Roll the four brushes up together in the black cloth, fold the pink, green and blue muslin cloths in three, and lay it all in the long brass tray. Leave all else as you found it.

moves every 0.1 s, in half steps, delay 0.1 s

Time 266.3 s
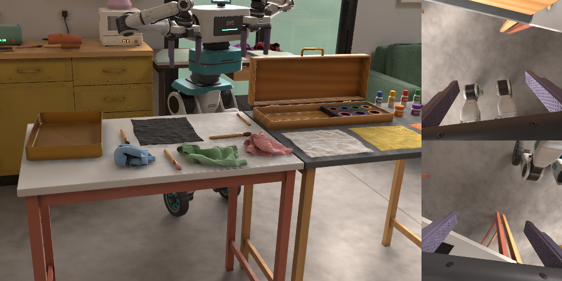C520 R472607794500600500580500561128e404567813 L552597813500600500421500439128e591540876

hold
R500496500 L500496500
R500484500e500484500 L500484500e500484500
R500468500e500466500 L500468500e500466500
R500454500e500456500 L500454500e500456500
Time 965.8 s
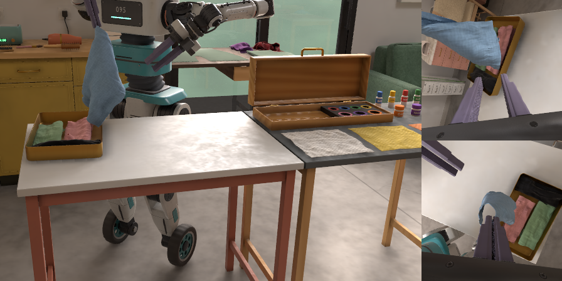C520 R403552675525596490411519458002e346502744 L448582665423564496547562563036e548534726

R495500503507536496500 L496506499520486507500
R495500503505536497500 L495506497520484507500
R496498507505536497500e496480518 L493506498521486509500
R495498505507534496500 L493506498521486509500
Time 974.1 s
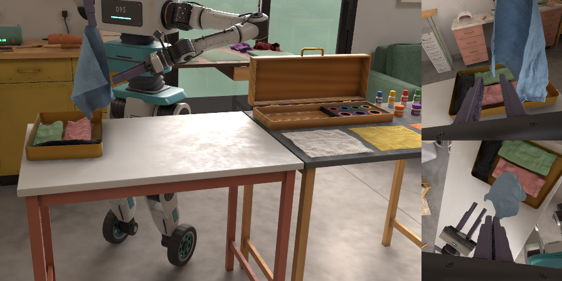C520 R398552681521595477455530584002e345486761 L417595664411544486485500599031e541550707

L491506498503498487500
L487508497
L481512497500500500500
L476516496
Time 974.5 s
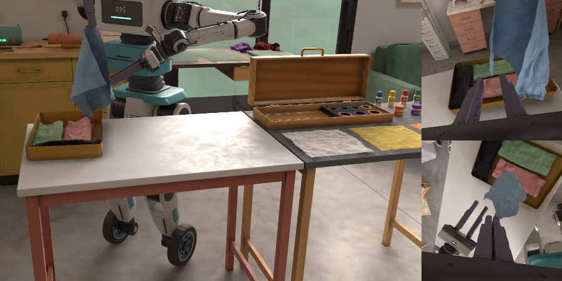C520 R398552681520595477455530584002e345486761 L414597664415552487485500599031e538547702

L474516495
L474514497
L481512497
L489510497
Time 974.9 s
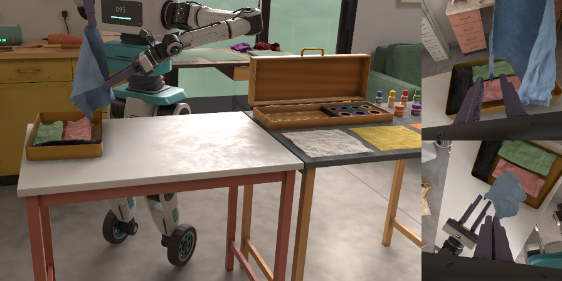C520 R398552681520595477455530584002e345486761 L408600663415551487485500599031e534545696

L495504497
L498500499
hold
hold
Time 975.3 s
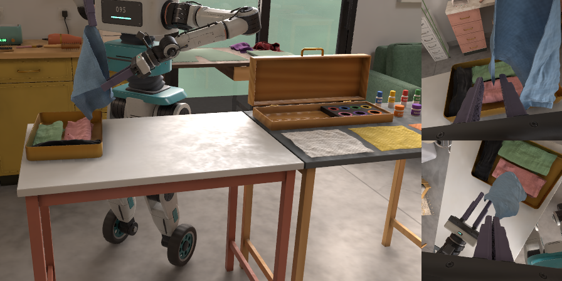C520 R398552681521595477455530584002e345486761 L407601663415551487485500599031e533545695

hold
L500500500500500500493
hold
hold
hold
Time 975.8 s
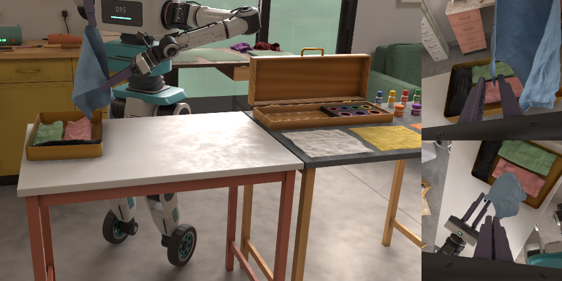C520 R398552681521595477455530584002e345486761 L407601663415551487485500599024e533545695

L500500500500500500492
hold
hold
hold
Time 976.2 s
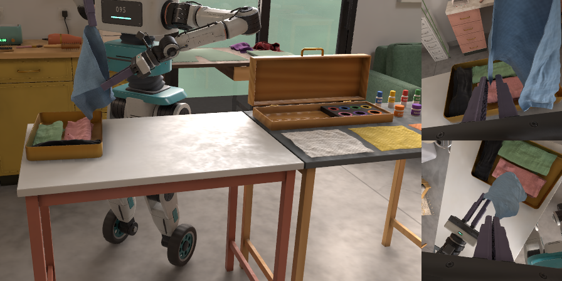C520 R398552681521595477455530584002e345486761 L407601663415551487485500599016e533545695

L500500500500500500493
hold
hold
hold
L500500500500500500495
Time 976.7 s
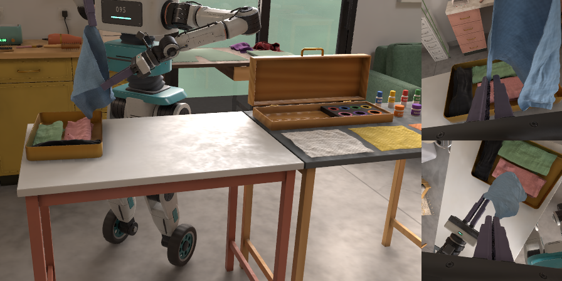C520 R398552681521595477455530584002e345486761 L407601663415551487485500599008e533545695

hold
hold
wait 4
R497500503501492502500 L501498496494504493500
R495502505501484504500 L500494492490510486500e489496489
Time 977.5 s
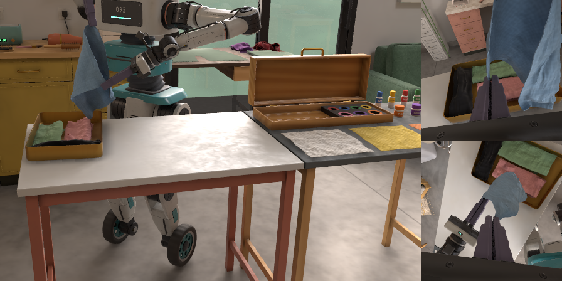C520 R398552681520595478454530584002e345487760 L407601663415552487485501599002e532544695

R495504505502482506500 L497492488489512482500
R495506505502482506500 L499492488490510484500
R496504507502482506500 L498490486488510485500
R494504508502482506500 L496488486487510483500
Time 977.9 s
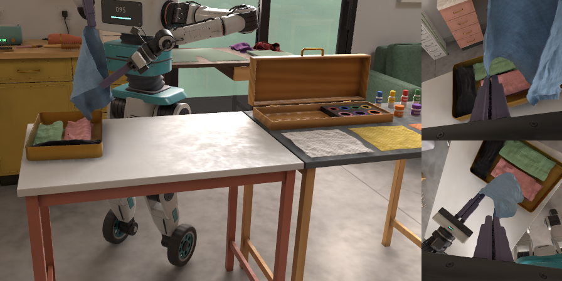C520 R397553682519596481442527577002e344488759 L407599660421561489494510599002e529542692

R492506508502482506500 L496488486487510483500
R492506508502482506500 L496486486490510484500
R494506510502482506500 L496486486490510484500
R494506510502482506500 L496484485487512483500
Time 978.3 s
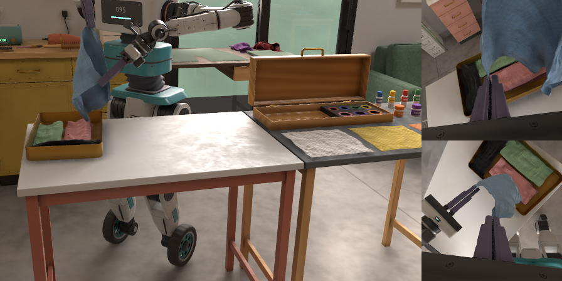C520 R395554684517597485429523567002e343489758 L406596657430570489505520598002e524538688

R492506510502480506500 L496484485488512485500
R492506510502480506500 L496484485488510485500
R493508512502482506500 L494484487488510485500
R491508513502482506500 L494482487489510482500
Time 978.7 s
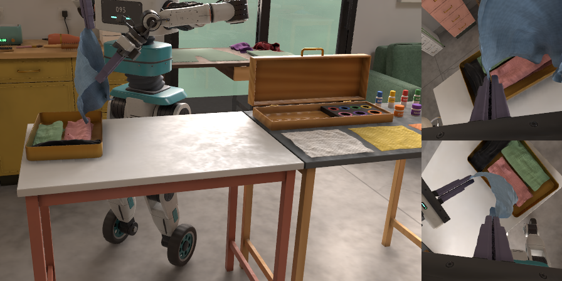C520 R394555686515598489420519558002e342490757 L405593654437576488515528595002e519533684

R490508511502482506500 L494480487489510482500
R490508511502482506500 L494480487488512485500
R493508512502482506500 L494480485490516486500
R493506512502482506500 L493478487492520486500
